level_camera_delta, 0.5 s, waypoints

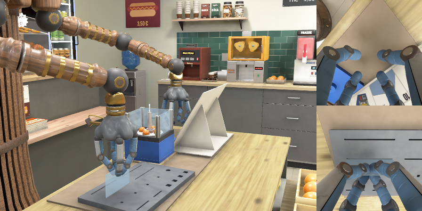R -134 399 1052, 0 100 0, 96 0 28, 3, tips 0 -11 179, 11 0 178, -1 12 179, -12 1 179. L 91 406 1795, 0 100 0, 41 0 91, 54, tips 0 36 179, 37 0 179, 0 -37 179, -36 0 179. Base. Camera 493, 0 18 98, 100 1 0

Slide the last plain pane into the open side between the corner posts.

R500466500500500500497t500519488i475500483m501472481r526499482 L500500500500500500501t500501500i501500499m500500500r500500500 B500500500
